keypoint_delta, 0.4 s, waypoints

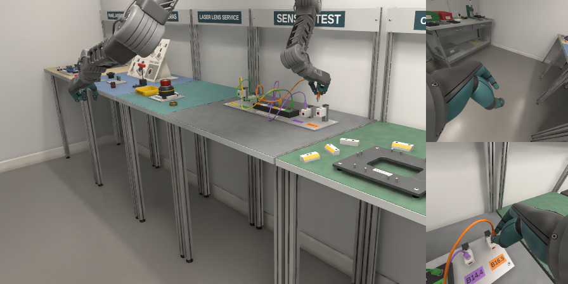R 400 398 1633, 7 86 50, 99 1 -16, 0, tips 17 38 123, 16 59 125, 7 45 63, -10 43 56. L -469 332 1477, 12 79 60, 99 -4 -15, 15, tips 15 -26 124, 15 -68 125, 7 -44 75, -10 -40 66. Base. Camera 539, -2 34 94, 100 6 0

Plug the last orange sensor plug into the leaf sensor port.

R501527496515484523514484520t502511497i502489496m500500500 L500500500504500499495500501t500500500i500500500m500500500r500500500 B500500500
